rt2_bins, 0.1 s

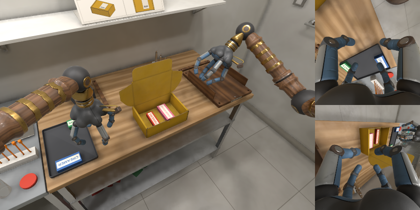R 701 -281 1046, 0 71 -70, 71 50 50, 64, tips 0 -42 179, 42 0 179, 0 42 179, -42 0 178. L 674 296 971, 0 -1 -100, -96 -26 0, 104, tips 0 62 179, 62 0 179, 0 -62 179, -62 0 179. Base. Camera 164 308 1607, 60 -36 -72, -49 -87 3

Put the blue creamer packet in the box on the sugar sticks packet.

0 128 128 128 128 128 128 171 128 128 128 128 128 128 128 128 128 128 128 128 127 142 127 128 127 141 119 128 128 128 128 128 128 128 128 128 128 128 128 128 128 128
